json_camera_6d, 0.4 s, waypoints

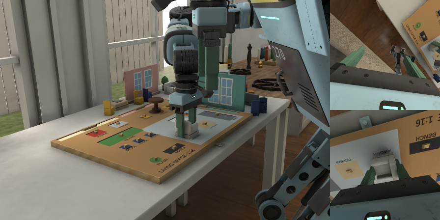R 66 60 1007, 3 96 29, -59 25 -77, 51. L 78 -62 609, 3 96 29, 0 -29 96, 110. Base. Camera 393, -3 -95 -30
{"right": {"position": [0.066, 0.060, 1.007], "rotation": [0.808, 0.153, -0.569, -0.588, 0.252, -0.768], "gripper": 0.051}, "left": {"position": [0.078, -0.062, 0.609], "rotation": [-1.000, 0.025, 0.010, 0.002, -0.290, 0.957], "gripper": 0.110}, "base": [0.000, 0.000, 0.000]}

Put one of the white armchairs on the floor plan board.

{"right": {"position": [0.065, 0.060, 1.007], "rotation": [0.807, 0.153, -0.571, -0.591, 0.252, -0.767], "gripper": 0.066}, "left": {"position": [0.078, -0.063, 0.610], "rotation": [-1.000, 0.025, 0.009, 0.001, -0.297, 0.955], "gripper": 0.110}, "base": [-0.001, 0.000, 0.000]}
